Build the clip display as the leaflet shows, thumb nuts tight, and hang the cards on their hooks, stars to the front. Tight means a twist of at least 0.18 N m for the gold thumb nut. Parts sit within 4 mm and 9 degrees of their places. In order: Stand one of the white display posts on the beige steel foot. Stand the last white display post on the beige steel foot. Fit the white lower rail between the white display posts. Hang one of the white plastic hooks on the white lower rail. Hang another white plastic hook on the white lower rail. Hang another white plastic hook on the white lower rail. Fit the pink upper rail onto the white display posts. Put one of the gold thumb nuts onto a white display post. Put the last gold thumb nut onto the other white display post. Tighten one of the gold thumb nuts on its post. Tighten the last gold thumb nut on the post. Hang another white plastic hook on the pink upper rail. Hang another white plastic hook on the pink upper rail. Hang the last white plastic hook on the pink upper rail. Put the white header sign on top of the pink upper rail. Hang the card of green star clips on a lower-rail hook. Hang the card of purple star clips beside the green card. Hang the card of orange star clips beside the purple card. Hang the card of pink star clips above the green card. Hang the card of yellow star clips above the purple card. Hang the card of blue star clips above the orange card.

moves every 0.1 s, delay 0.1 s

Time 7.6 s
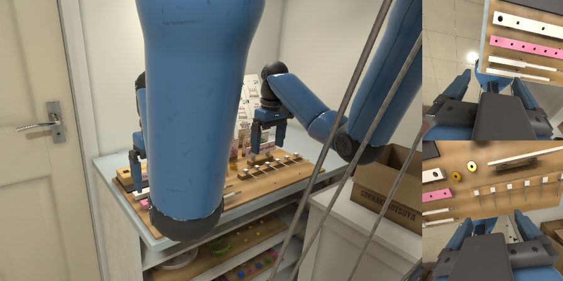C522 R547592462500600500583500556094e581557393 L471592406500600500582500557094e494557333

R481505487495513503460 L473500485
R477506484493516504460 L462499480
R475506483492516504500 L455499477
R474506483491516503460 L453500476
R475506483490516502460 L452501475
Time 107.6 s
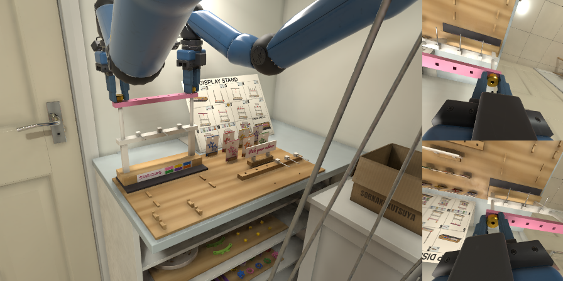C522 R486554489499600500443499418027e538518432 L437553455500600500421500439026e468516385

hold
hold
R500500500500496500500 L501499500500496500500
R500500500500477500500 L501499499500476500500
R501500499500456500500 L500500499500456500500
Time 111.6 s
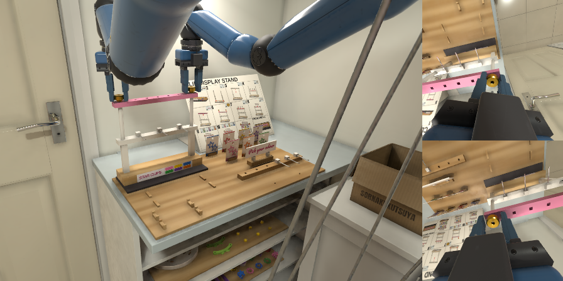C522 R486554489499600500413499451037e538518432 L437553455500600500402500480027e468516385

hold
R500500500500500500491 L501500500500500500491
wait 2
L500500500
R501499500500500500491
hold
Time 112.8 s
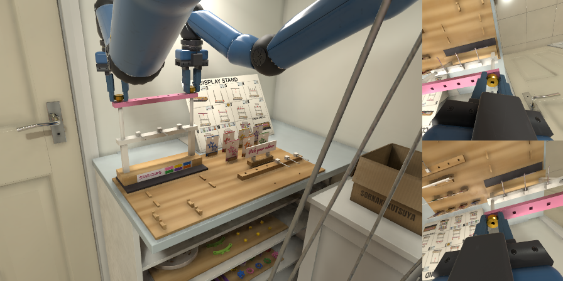C522 R486554489499600500412499453025e538518432 L437553455500600500402500482027e468515385

R500500500499553500500 L500500500501553500500
R500500499499554500500 L500500500500555500500
R500500499499555500500 L500500500500555500500
R500500500499555500500 L500500500500555500500
R500500500499555500500 L500500500500555500500
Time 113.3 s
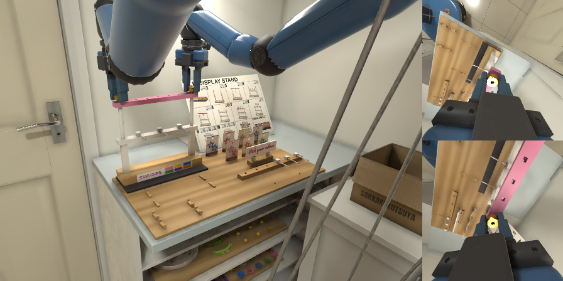C522 R486554489499600500410499544025e538518432 L437554455500600500428500569027e468516385

R500500500499555500500 L500500500501555500500
R500500499499555500500 L500500500501555500500
R500500499500555500500 L500500500500555500500
R500500500500555500500 L500500500500555500500
R500500500499555501500 L501500500501556500500
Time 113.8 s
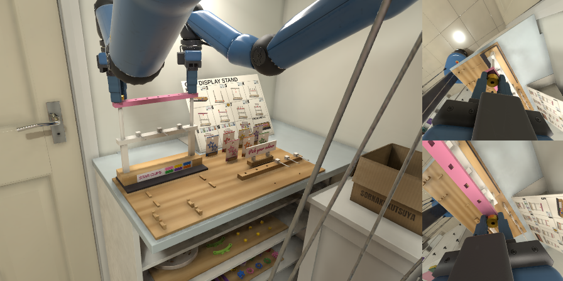C522 R486554489499600500492500600025e538518432 L437554455500600500523500597027e468515385

R500500500499555501500 L501500500501555500500
R500500500500555500500 L500500500500555500500
R500500500500555500500 L500500500500555500500
R500500500499555500500 L500500500501555500500
R500500500499556500500 L500500500501555500500
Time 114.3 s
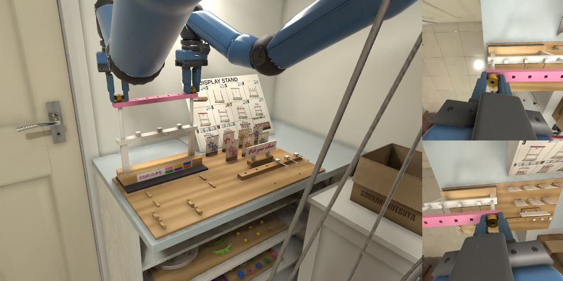C522 R486554489499600500582501557025e538518432 L437554455500600500596500529027e468516385

R500500500500555500500 L500500500500555500500
R500500500500555500500 L501500500500555500500
R500500500500555500500 L501500500500555500500
R500500500500555500500 L500500500500555500500
R500500500500555500500 L500500500500555500500
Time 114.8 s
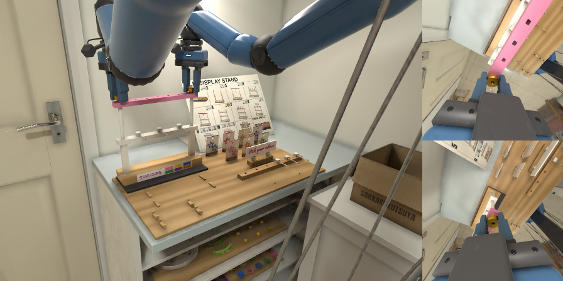C522 R486554489499600500590500457025e538517432 L437554455500600500573500432027e468516385

R500500500500555500500 L500500500500555500500
R500500500500555500500 L500500500500555500500
R500500500500555500500 L500500500500555500500
R500500500500555500500 L500500500500555500500
R500500500500555500500 L501500500501555500500
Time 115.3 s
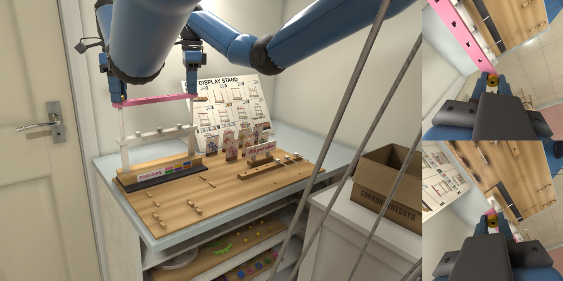C522 R486554489499600500509500400025e538517432 L437554455500600500478500402027e468516385

R500500500500551500511 L501500500501552500510
R501500500500532500500 L500500500500532500509
R501500500500512501500 L500500500500511500500
hold
hold
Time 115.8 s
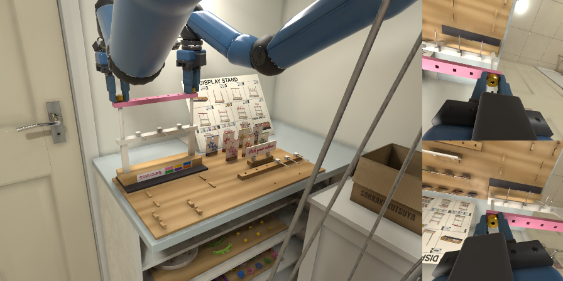C522 R486554489499600500442499419025e538518432 L437554455500600500420500440029e468516385

hold
R500500499500496500500 L500500500500496500500
R500500499500476500500 L500500500500477500500
R500499499500456500500 L500499500500456500500
R500499500501447500500 L500499499500447500500
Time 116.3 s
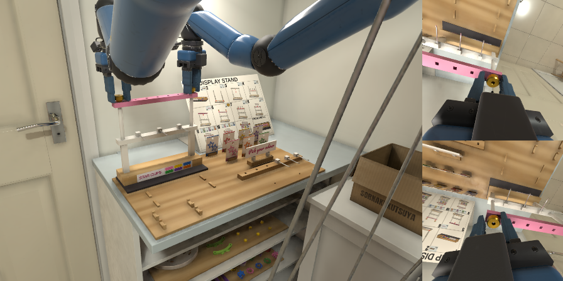C522 R486554489499600500455499411036e538518432 L437554455500600500430500429036e468516385

R500500500501445500500 L500500499500445500500
R500500500501445500500 L501500500500445500500
R500499500500445500500 L501499500500445500500
R500499499500445500500 L500499500500445500500
R500499500500445500500 L500500500500445500500
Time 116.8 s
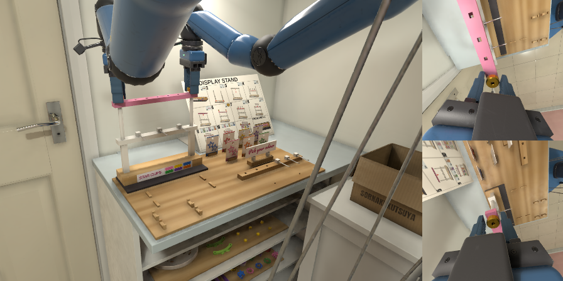C522 R486554489499600500553500415036e538518432 L437554455500600500524500403036e468516385

R500500500501445500500 L500500499500445500500
R500500500501445500500 L500500499500445500500
R500500499500445500500 L500499500500445500500
R500499499500445500500 L500499500500445500500
R501499500500445500500 L501500500500445500500
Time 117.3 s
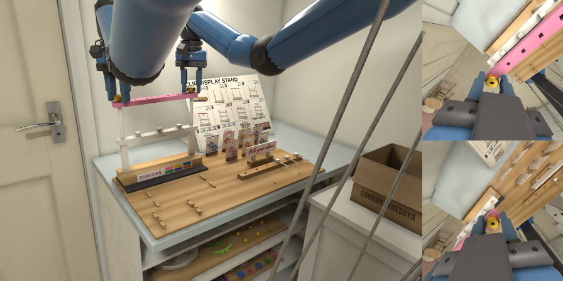C522 R486554489499600500600501504036e538518432 L437554455500600500596500473036e468516385

R501500500500445500500 L501500499500445500500
R500500500500445500500 L500499500500446500500
R500499500501445501500 L500499500500445500500
R500499499501445501500 L500500500500445500500
R501500499501445500500 L500500499500445500500
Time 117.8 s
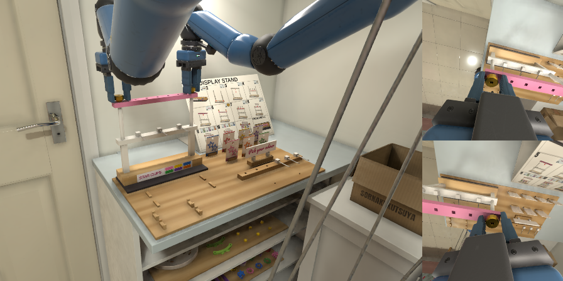C522 R486554489499600500547501588036e538518432 L437554455500600500572500569036e468516385

R500500500501445500500 L500499499500445500500
R500500500500446500500 L500500500500445500500
R500499500500445500500 L500500500500445500500
R500499500501445500500 L500499500500445500500
R500499499501445500500 L500499500501445500500
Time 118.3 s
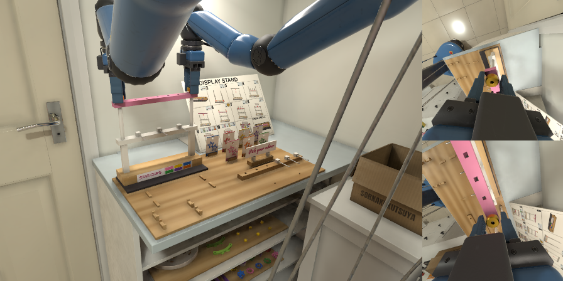C522 R486554489499600499448500585036e538518433 L437554455500600500477500597036e468516385

R500500499501445500500 L501500499501445500500
R500500500501445500500 L501500499500445500500
R501500500501445500500 L500499500500445500500
R501499500500445500500 L500499500500445500500
R500500499500449500500 L500500500500449500500
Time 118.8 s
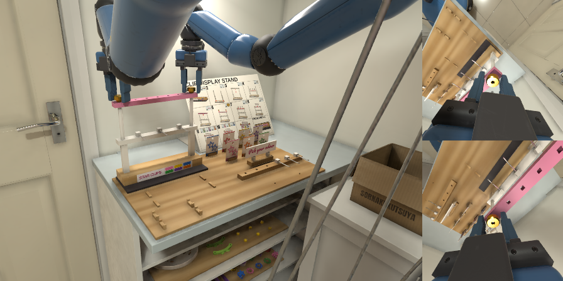C522 R486554489499600500400499498036e538518432 L437554455500600500404500529036e468516385

R500500499500468500500 L500500500500468500500
hold
R500499500500498500500 L501499499500498500500
R500499500500500500491 L501499499500500500491
hold
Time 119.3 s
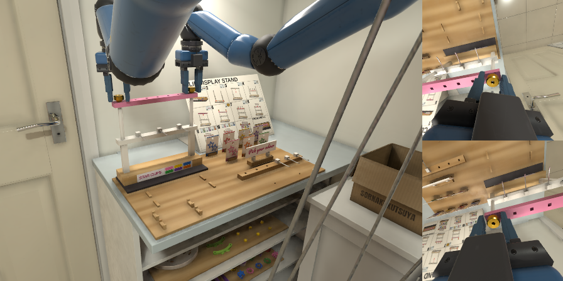C522 R486554489499600500413499450036e538518432 L437554455500600500402500480036e468516385

L500500500
hold
L500500500500500500491
R500499500500500500491
L500500500500500500491
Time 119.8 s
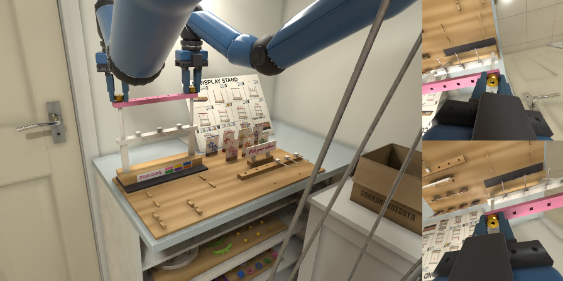C522 R486554489499600500413499451028e538518432 L437554455500600500402500480027e468516385

hold
hold
hold
R500499500500522500500 L500500499500522500500
R500500500500544500500 L500500499500545500500
R500500499500552500500 L500500499500553500500
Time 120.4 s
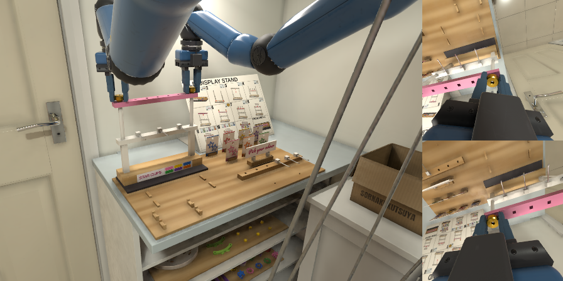C522 R486554489499600499407499463027e538517432 L437554455500600500400500493026e468516385

R501500499500553500500 L500500500500553500500
R500500500500553500500 L500500500500553500500
R500500500500553500500 L500500500500553500500
R500500500500553500500 L500500500501554500500
R500500500500553500500 L501500500501554500500
